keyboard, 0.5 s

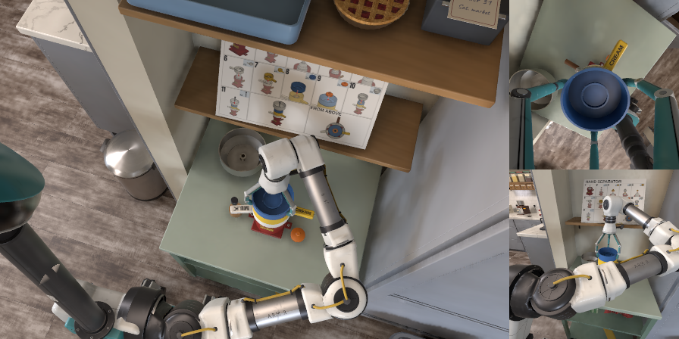R 51 1225 408, 0 100 0, -28 0 -96, 118, tips 0 -63 199, 57 34 199, -57 33 200. Base. Camera 1474, 0 93 38, 100 0 0

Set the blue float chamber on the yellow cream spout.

> r8 z14 thumb 0 -32 0 index 38 22 2 middle -39 21 2
